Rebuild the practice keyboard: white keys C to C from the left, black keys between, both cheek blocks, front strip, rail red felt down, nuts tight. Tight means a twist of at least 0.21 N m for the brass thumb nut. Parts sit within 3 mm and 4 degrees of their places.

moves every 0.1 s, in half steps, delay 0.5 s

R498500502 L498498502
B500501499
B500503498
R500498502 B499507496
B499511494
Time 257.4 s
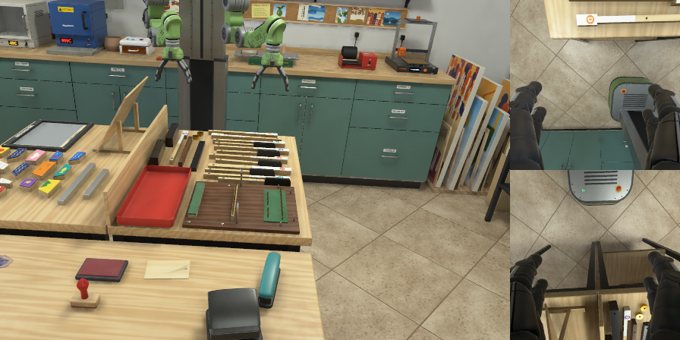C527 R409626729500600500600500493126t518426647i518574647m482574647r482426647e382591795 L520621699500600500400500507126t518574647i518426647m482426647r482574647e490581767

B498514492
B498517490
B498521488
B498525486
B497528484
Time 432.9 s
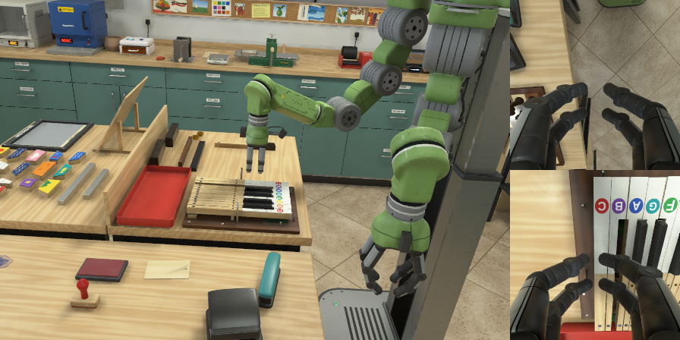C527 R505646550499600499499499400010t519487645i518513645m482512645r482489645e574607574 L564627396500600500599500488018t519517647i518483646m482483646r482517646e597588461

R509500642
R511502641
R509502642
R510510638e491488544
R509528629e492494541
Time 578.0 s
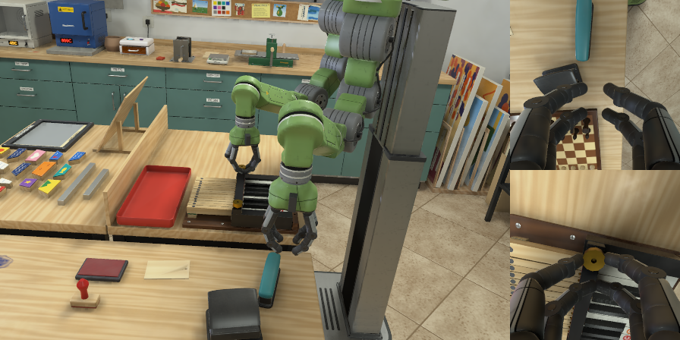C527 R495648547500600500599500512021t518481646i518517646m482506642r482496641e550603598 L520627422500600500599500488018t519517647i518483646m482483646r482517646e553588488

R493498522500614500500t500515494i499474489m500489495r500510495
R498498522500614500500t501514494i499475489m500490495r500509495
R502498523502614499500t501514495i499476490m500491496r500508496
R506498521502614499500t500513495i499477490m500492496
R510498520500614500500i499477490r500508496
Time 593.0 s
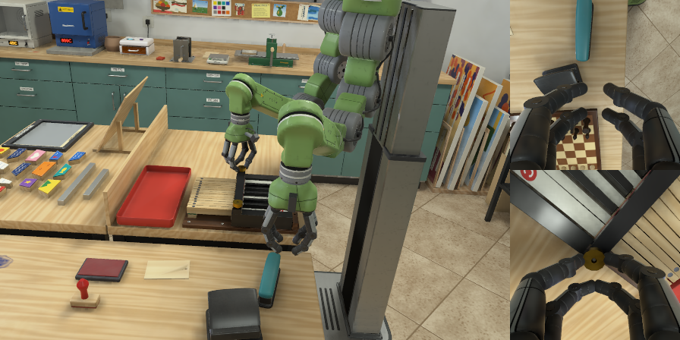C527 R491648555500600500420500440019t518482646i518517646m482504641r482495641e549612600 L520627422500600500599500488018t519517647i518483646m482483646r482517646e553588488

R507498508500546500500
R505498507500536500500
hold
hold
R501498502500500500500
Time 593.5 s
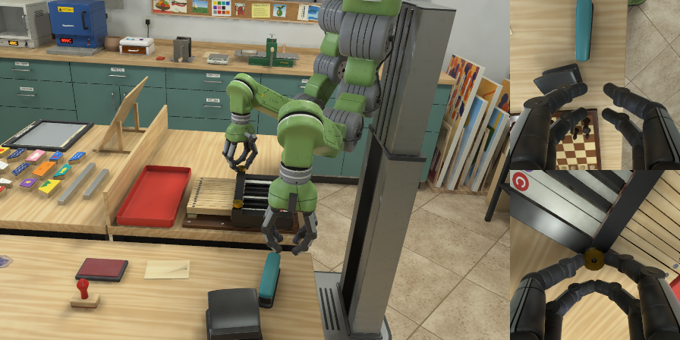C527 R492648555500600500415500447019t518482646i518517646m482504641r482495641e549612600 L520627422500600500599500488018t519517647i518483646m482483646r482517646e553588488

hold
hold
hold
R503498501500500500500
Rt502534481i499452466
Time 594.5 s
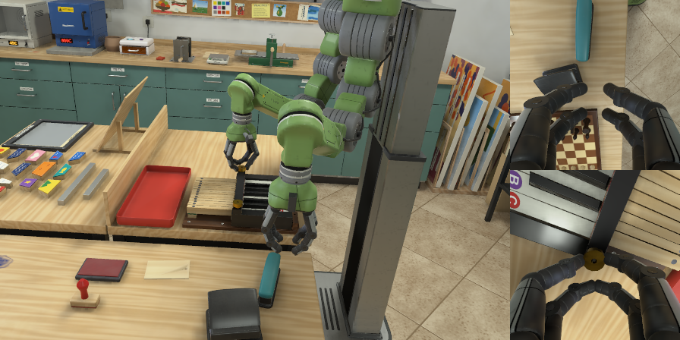C527 R492648555499600500406500465019t517482646i518517646m482504641r482495641e549613600 L520627422500600500599500488018t519517647i518483646m482483646r482517646e553588488

Ri500501500m500505500r500495500
Rt500499500i500501500m500505501r500495501
Rt500499500i500501500m500505501r500495501
Rt500497500i500502500
Rt501492500i500508500m500513503r500488503
Ri500508500m500515504r500487504
Rt501497500i500505500m500514504r500487504
hold
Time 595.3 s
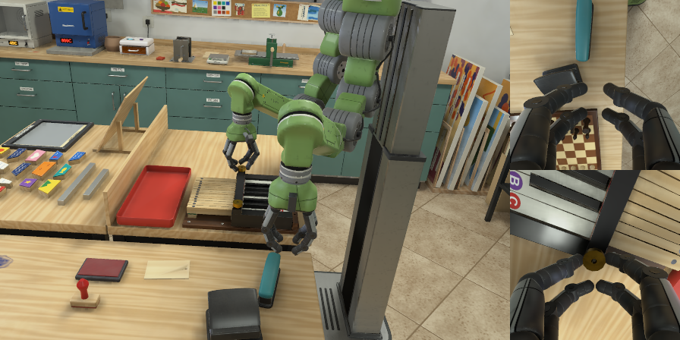C527 R492648555500600500406500465025t517479646i518519647m482509641r482490641e549613600 L520627422500600500599500488018t519517647i518483646m482483646r482517646e553588488

hold
R501492504500502500500r500498501
R500484506500504500500
R493476515
R483466528t500497501i500504500m500504501r500497500
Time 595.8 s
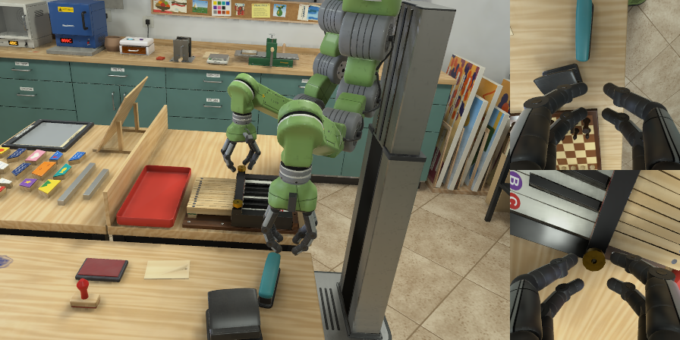C527 R492648555500600500406500466039t518472646i518527647m482525645r482476645e549613600 L520627422500600500599500488018t519517647i518483646m482483646r482517646e553588488

R463452550t500491501i500509500m500510501r500491500
R447442569t500490500i500511500m500511500r500490500
R440454578m500508500r500492500
R441474576
R454490558
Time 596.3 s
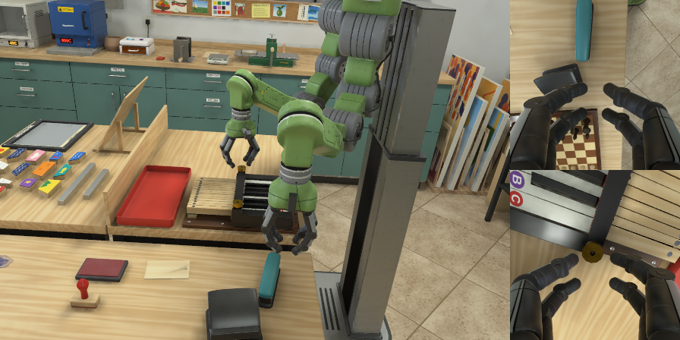C527 R492645556500600500406500467038t518473646i518527647m482526646r482473647e549611600 L520627422500600500599500488018t519517647i518483646m482483646r482517646e553588488

R471496537
R489498517
hold
hold
hold
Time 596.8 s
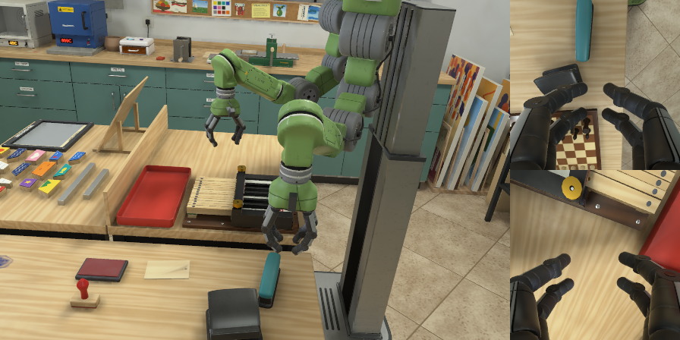C527 R477634575500600500406500467059t518463646i518538647m482537647r482463647e543600604 L520627422500600500599500488018t519517647i518483646m482483646r482517646e553588488

hold
hold
hold
hold
hold
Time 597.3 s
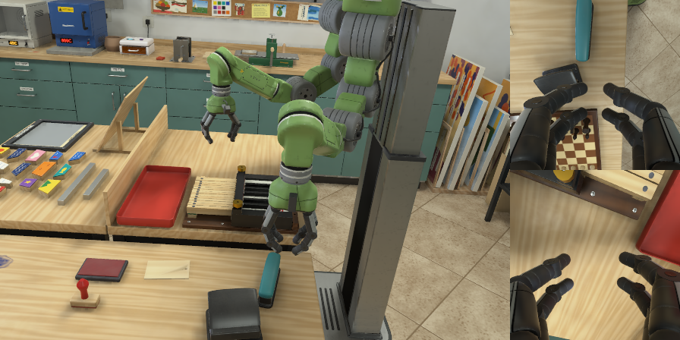C527 R475634578500600500406500467060t518462646i518538647m482537647r482463647e541599605 L520627422500600500599500488018t519517647i518483646m482483646r482517646e553588488

hold
hold
hold
hold
hold
hold
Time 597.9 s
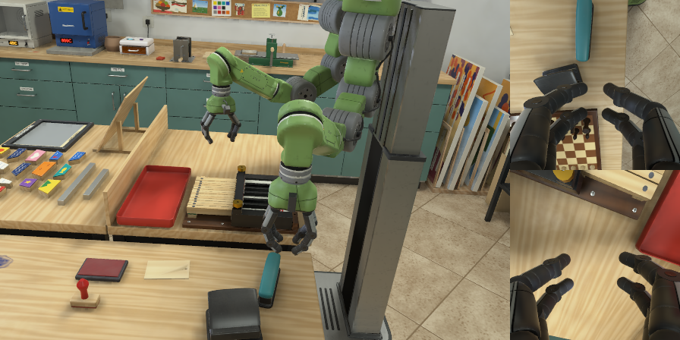C527 R474634578500600500406500467060t518462646i518538647m482537647r482463647e541599605 L520627422500600500599500488018t519517647i518483646m482483646r482517646e553588488

hold
hold
hold
hold
hold
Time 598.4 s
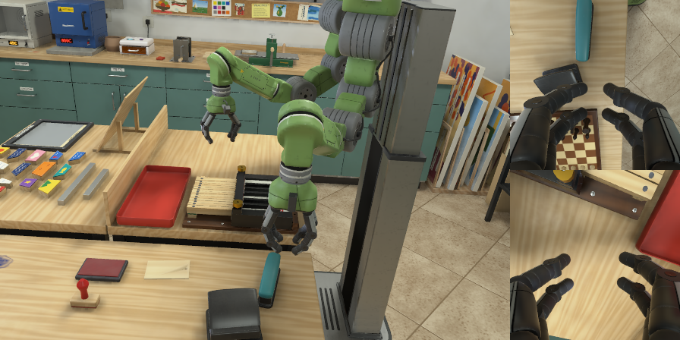C527 R475634578500600500406500467060t518462646i518538647m482537647r482463647e541599605 L520627422500600500599500488018t519517647i518483646m482483646r482517646e553588488

done
